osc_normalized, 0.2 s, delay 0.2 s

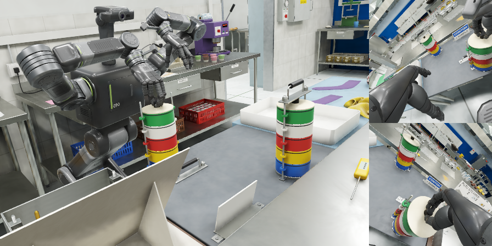R 410 -111 262, 2 1 -100, 98 -17 2, 14, tips 14 33 124, 23 62 125, 6 62 125, -10 43 56, -22 42 51. L 300 158 337, 0 0 -100, -100 1 0, 96, tips 15 13 123, 24 -105 125, 7 -107 125, -10 -40 68, -21 -39 61. Base. Camera 1108 -821 542, -59 73 -34, 79 61 -9

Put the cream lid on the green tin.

[0.000, 0.000, 0.006, 0.000, 0.000, 0.000, 0.73, 0.000, -0.082, 0.019, 0.006, 0.050, 0.013, 0.000, 0.044, 0.013, 0.000, 0.000, 0.000, 0.000, 0.000, 0.000, 0.000, 0.000, 0.000, 0.000, 0.000, 0.000, -0.65, 0.000, -0.025, 0.000, 0.000, 0.062, 0.002, 0.000, 0.061, 0.000, 0.000, 0.000, 0.000, 0.000, 0.000, 0.000, 0.000, 0.000, 0.000]
